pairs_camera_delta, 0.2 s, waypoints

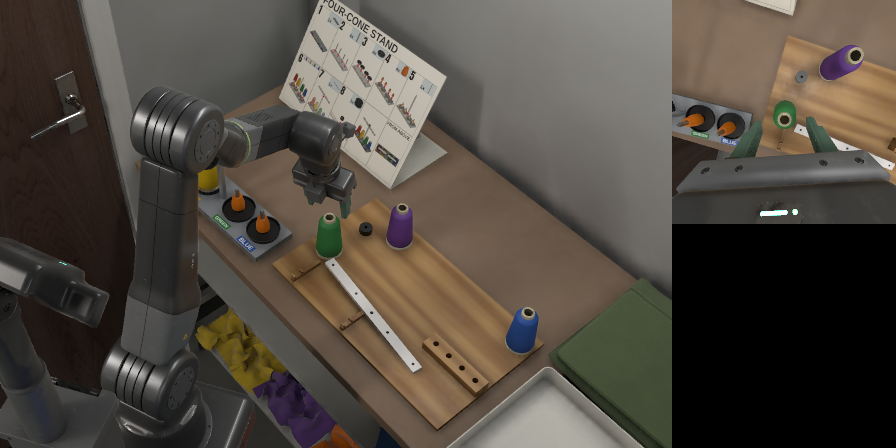R -14 -37 1765, 8 50 86, 88 36 -29, 63. Base. Camera 1469, 1 -65 -76

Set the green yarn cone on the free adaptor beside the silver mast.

position x=+0 y=+2 z=+2 | base forward=+0 left=+0 turn_left=+0.0
